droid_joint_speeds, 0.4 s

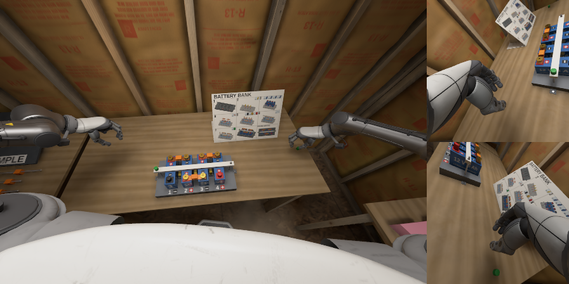R joints 45 73 -68 92 116 -41 -59, 584 -398 126, -1 0 -100, 39 92 0, 26, tips 15 29 134, 26 72 136, 7 72 135, -11 44 71. L joints 48 110 -86 129 79 -12 4, 448 478 254, 0 -1 -100, -85 53 -1, 32, tips 15 -26 134, 26 -75 136, 6 -74 135, -11 -44 71. Torso joints 925. Base. Head 5 55. Camera 126 7 762, 57 5 -82, 9 -100 0

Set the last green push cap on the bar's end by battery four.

[-0.07, -0.18, 0.01, -0.49, -0.03, 0.24, 0.30, 0.75, 0.000, 0.000, 0.000, 0.000, 0.000, 0.000, 0.000, 0.000, 0.000, 0.000, 0.000, 0.000, 0.05, 0.01, 0.05, -0.09, 0.41, -0.09, -0.33, 0.71, 0.000, 0.000, 0.000, -0.001, 0.005, -0.003, 0.003, 0.003, 0.000, 0.000, 0.000, 0.000, 0.000, 0.000, 0.000, 0.000, 0.00, 0.00]
